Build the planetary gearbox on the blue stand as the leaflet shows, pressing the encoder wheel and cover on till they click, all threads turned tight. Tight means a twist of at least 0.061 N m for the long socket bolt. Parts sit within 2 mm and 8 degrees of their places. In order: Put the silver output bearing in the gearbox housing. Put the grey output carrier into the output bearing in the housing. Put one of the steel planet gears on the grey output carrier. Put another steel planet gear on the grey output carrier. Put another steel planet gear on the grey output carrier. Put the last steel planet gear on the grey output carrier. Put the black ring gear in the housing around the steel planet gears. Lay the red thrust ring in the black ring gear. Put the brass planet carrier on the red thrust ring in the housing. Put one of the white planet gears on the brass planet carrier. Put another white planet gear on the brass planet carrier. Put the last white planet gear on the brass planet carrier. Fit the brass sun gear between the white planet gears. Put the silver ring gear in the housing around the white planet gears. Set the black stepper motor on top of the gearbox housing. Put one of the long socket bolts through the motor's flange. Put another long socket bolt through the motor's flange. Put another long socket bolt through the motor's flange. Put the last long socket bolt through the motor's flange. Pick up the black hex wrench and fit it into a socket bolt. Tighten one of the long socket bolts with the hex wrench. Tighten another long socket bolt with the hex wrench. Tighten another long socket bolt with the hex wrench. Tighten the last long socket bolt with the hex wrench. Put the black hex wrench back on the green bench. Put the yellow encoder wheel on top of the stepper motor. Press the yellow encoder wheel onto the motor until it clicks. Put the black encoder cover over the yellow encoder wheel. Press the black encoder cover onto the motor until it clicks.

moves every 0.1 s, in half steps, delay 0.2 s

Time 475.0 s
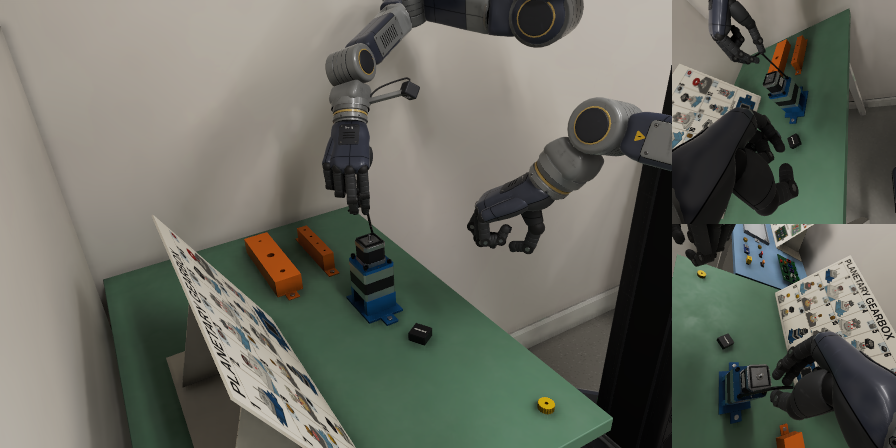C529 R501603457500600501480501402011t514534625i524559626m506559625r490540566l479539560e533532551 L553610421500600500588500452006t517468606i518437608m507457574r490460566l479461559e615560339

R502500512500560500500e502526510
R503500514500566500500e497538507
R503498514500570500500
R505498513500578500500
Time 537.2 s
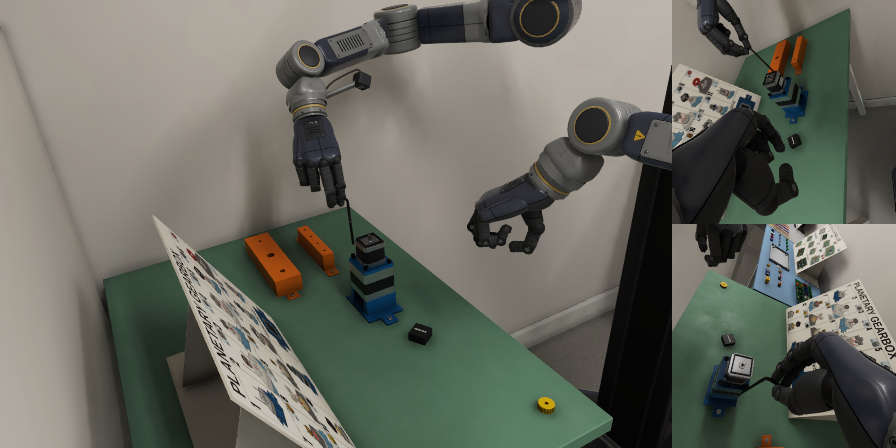C529 R490600457507600498516496401000t515540624i524555625m507555625r490542558l478541553e527547543 L553610421500600500588500452006t517468606i518437608m507457574r490460566l479461559e615559339

R503500485500484500500t500507498i500497499m499496498r500501499l501500499
hold
R502498502
R502498502500500502500
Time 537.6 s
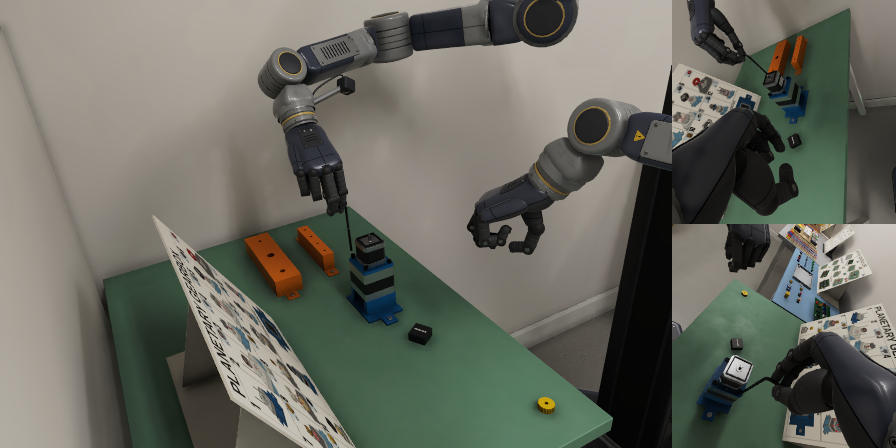C529 R490600452507600499535496407000t515540624i524555625m507555625r490542558l478541553e522548534 L552610420500600500588500452006t517468606i518437608m507457574r490460566l479461559e615559339

hold
R502500500500500500500
R504504499
R506508499500502498500
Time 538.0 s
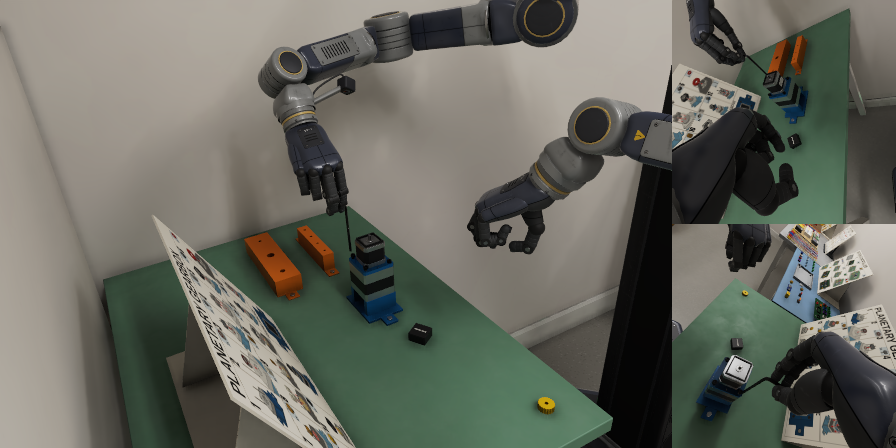C529 R490600452507600499536497407000t515540624i524555625m506555625r490543557l479541552e522548534 L553610421500600500588500452006t517468606i518437608m507457574r490460566l479461559e615559339

hold
hold
hold
hold
